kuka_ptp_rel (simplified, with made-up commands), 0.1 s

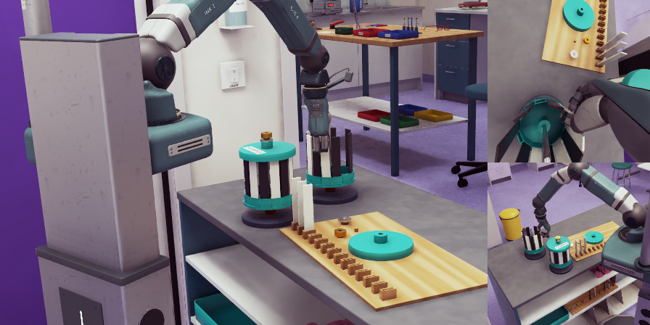R joints -1 53 83 44 155, 663 12 162, 54 27 -80, -71 -36 -60, 0, tips 20 51 119, 22 58 98, 4 61 103. Torso joints 767. Base. Camera -900 -1119 628, 71 65 -25, 66 -75 -6

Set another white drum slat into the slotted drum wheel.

GRIP(2.0)
